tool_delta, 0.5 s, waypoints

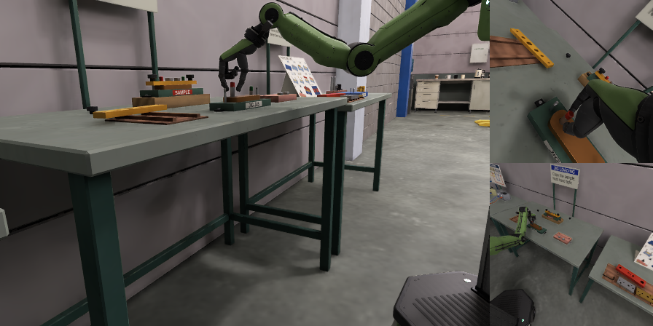R -37 18 1014, -4 100 3, -99 -4 14, 9, tips 15 29 124, 15 64 126, 7 44 74, -10 40 66. Base. Camera 944, -1 24 97, 100 2 0

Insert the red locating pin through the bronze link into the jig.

R502501471505502504499t500501500i500501500m500500499r500500500 B500500500
